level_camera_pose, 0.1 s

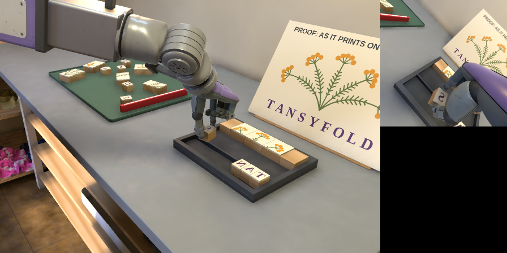R 47 361 691, -1 100 2, 62 -1 79, 10, tips 16 25 122, 16 66 123, 7 33 70, -8 29 65, -17 31 57. Base. Camera 443, 1 46 89, 100 -2 0
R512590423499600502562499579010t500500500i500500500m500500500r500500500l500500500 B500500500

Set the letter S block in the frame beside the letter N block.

R519591415500600501573500568000t501514496i501489498m500500499r500500499l501499501
